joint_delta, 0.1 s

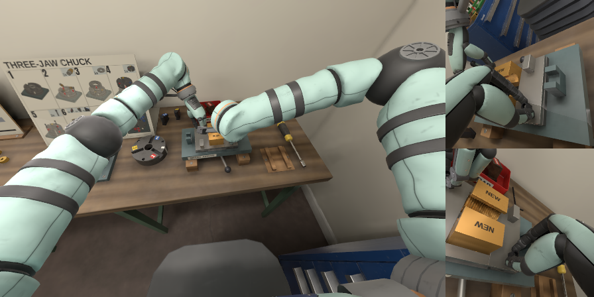R joints 106 45 -95 116 93 -104 153, 488 -79 91, 0 -1 -100, 93 -37 0, 3, tips 13 29 104, 14 50 106, 6 37 53. L joints 86 21 -50 42 148 -128 -51, 553 38 90, 0 1 -100, 73 68 0, 3, tips 13 -28 104, 13 -49 105, 6 -38 53. Torso joints 217. Base. Camera 156 -8 491, 59 -7 -80, -9 -100 2

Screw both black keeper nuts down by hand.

R422582565551351646203504t500496500i499503500m500500501 L430589519695369721651503t500502500i499498500m500500501 B500500500
